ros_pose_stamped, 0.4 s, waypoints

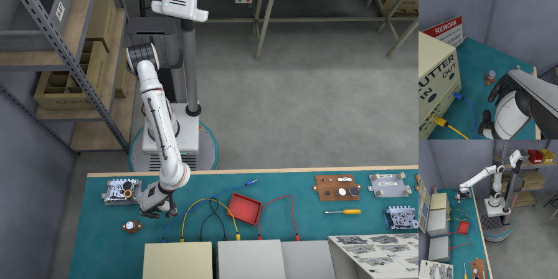R 540 54 71, 26 24 -93, 4 -97 -24, 11, tips 24 44 155, 25 90 157, 9 62 105, -14 57 94, -30 56 85. Base. Camera 731 223 1164, -44 1 -90, 1 100 1
pose: {position: {x: 0.5398, y: 0.0543, z: 0.0711}, orientation: {x: -0.983, y: -0.003, z: -0.134, w: 0.124}}
gripper: {position: 0.0109}
thumb: {thumb_x: 0.0241, thumb_y: 0.0436, thumb_z: 0.1546}
index: {index_x: 0.0246, index_y: 0.0900, index_z: 0.1567}
middle: {middle_x: 0.0092, middle_y: 0.0616, middle_z: 0.1054}
ring: {ring_x: -0.0138, ring_y: 0.0568, ring_z: 0.0938}
little: {little_x: -0.0300, little_y: 0.0556, little_z: 0.0847}
base: {forward: 0.0000, left: 0.0000, turn_left: 0.000}

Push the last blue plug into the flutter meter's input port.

pose: {position: {x: 0.5027, y: 0.1321, z: 0.1384}, orientation: {x: -0.958, y: -0.227, z: -0.149, w: 0.096}}
gripper: {position: 0.0117}
thumb: {thumb_x: 0.0240, thumb_y: 0.0434, thumb_z: 0.1548}
index: {index_x: 0.0245, index_y: 0.0896, index_z: 0.1567}
middle: {middle_x: 0.0091, middle_y: 0.0617, middle_z: 0.1049}
ring: {ring_x: -0.0139, ring_y: 0.0567, ring_z: 0.0936}
little: {little_x: -0.0296, little_y: 0.0557, little_z: 0.0849}
base: {forward: 0.0001, left: 0.0000, turn_left: 0.000}
